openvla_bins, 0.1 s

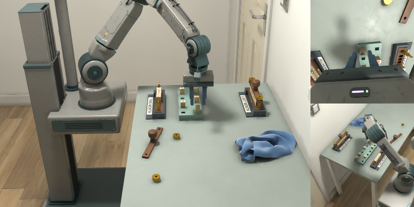R 163 -8 1590, 4 88 47, -100 2 5, 34. Camera 1594, -4 -88 -47

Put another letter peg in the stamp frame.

128 132 130 128 127 128 79
